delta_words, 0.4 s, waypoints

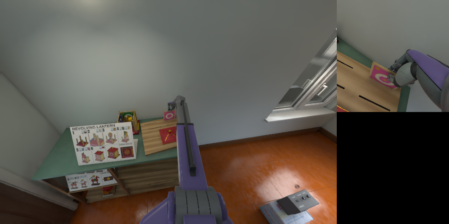R 12 716 862, -20 98 -6, -29 0 96, 2, tips 15 39 122, 24 55 121, 6 55 123, -8 31 78, -18 32 70. Base. Camera 860, 0 65 76, 100 0 0

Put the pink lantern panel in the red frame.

R right 1 up 25 ccw 1 close 2t501506497i499496499m500495498r500499494l501499495 B500500500
